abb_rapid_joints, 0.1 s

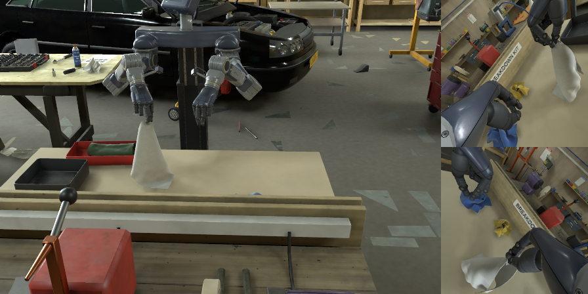R joints 14 85 -48 53 57 -82 2, 682 -89 1117, 0 0 -100, 89 46 0, 0, tips 15 41 125, 26 46 124, 8 51 125, -10 43 56, -22 42 51. L joints 18 81 -45 57 56 -83 -3, 677 122 1107, 1 -1 -100, -88 48 -1, 0, tips 15 -39 123, 24 -53 127, 6 -53 125, -10 -41 61, -22 -40 56. Torso joints 591. Base. Camera 2263 274 1744, -90 -4 -43, -4 100 -1
T_ROB_R: MoveAbsJ [13.6,85.1,-48.1,53.2,56.6,-81.7,1.7], vmax, fine, tool0;
T_ROB_R: g_MoveTo 0.0;
T_ROB_R: Set_thumb [15.1,41.4,124.8];
T_ROB_R: Set_index [25.7,46.1,124.3];
T_ROB_R: Set_middle [8.4,51.4,124.9];
T_ROB_R: Set_ring [-9.8,42.6,55.7];
T_ROB_R: Set_little [-22.0,41.7,50.9];
T_ROB_L: MoveAbsJ [18.0,81.4,-44.7,57.1,56.0,-82.8,-3.0], vmax, fine, tool0;
T_ROB_L: g_MoveTo 0.0;
T_ROB_L: Set_thumb [15.3,-38.9,123.2];
T_ROB_L: Set_index [24.2,-53.0,126.5];
T_ROB_L: Set_middle [6.3,-52.7,125.0];
T_ROB_L: Set_ring [-10.1,-41.0,61.1];
T_ROB_L: Set_little [-21.6,-39.9,55.7];
Set_torso [591.2];
Set_base [0.0,0.0,0.0];

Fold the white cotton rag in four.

T_ROB_R: MoveAbsJ [14.5,87.2,-49.5,56.9,57.4,-84.2,6.5], vmax, fine, tool0;
T_ROB_R: Set_thumb [18.8,70.8,110.4];
T_ROB_R: Set_index [19.3,35.4,119.1];
T_ROB_R: Set_middle [4.6,38.0,117.4];
T_ROB_R: Set_ring [-9.9,42.1,55.9];
T_ROB_R: Set_little [-21.6,41.7,50.9];
T_ROB_L: MoveAbsJ [22.6,77.1,-44.6,67.7,57.1,-84.1,-2.0], vmax, fine, tool0;
T_ROB_L: g_MoveTo 46.3;
T_ROB_L: Set_thumb [15.3,-12.9,123.2];
T_ROB_L: Set_index [26.2,-80.0,125.5];
T_ROB_L: Set_middle [6.3,-74.7,125.0];
T_ROB_L: Set_ring [-10.2,-41.0,62.6];
T_ROB_L: Set_little [-20.8,-38.9,59.2];
Set_base [0.1,-0.2,0.0];
